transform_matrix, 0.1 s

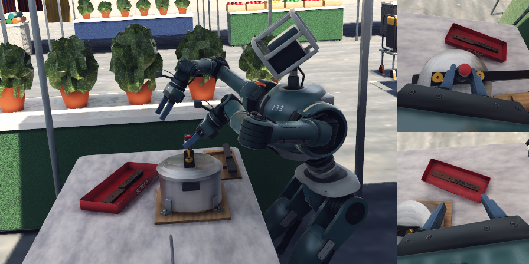R 450 -299 278, 56 -5 -83, -6 -100 2, 80. L 420 -34 232, 65 -37 -67, -49 -87 1, 31. Base. Camera 887 1583 793, -28 -91 -30, -95 31 -5
right matrix: 0.827 -0.058 0.559 0.450 -0.037 -0.998 -0.048 -0.299 0.561 0.019 -0.828 0.278; gripper: 0.080
left matrix: 0.581 -0.495 0.647 0.420 -0.325 -0.869 -0.373 -0.034 0.746 0.007 -0.665 0.232; gripper: 0.031
base: 0.000 0.000 0.000

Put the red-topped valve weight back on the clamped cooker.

right matrix: 0.827 -0.058 0.559 0.450 -0.038 -0.998 -0.048 -0.299 0.561 0.018 -0.828 0.278
left matrix: 0.580 -0.494 0.647 0.423 -0.325 -0.869 -0.373 -0.036 0.747 0.006 -0.665 0.231; gripper: 0.000
